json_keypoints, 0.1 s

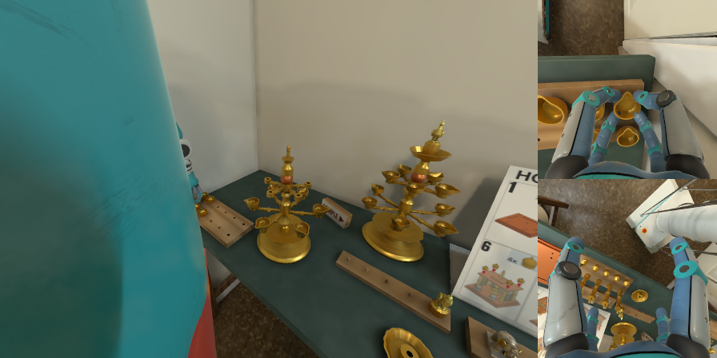R 276 -150 251, 0 0 -100, -8 100 0, 126, tips 0 -73 123, 72 0 123, 0 72 123, -72 0 123. L 138 695 33, -4 11 -99, -90 43 8, 27, tips 0 19 123, 20 0 123, 0 -21 123, -21 0 123. Base. Head 60 28. Camera 121 79 417, 44 76 -47, 87 -50 0
{"right": {"points": [275.1, -149.8, 371.4, 281.8, -222.9, 251.5, 269.4, -77.3, 251.2], "thumb": [0.0, -72.6, 123.2], "index": [72.4, 0.0, 123.3], "middle": [0.0, 72.4, 123.3], "ring": [-72.4, 0.0, 123.3]}, "left": {"points": [141.8, 682.2, 152.7, 116.6, 705.2, 35.3, 158.5, 685.0, 31.7], "thumb": [0.0, 19.3, 123.2], "index": [19.8, 0.0, 123.0], "middle": [0.0, -20.7, 123.1], "ring": [-20.7, 0.0, 122.6]}, "base": [0.0, 0.0, 0.000], "head": [1.048, 0.492]}

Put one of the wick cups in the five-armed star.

{"right": {"points": [275.1, -150.0, 371.3, 281.8, -223.0, 251.5, 269.5, -77.4, 251.2]}, "left": {"points": [142.2, 682.2, 155.6, 123.8, 702.0, 37.6, 152.1, 688.4, 35.1], "thumb": [0.0, 9.3, 119.2], "index": [6.6, 0.0, 116.7], "middle": [0.0, -6.3, 116.7], "ring": [-7.7, 0.0, 116.4]}, "base": [-0.1, 0.0, 0.000]}
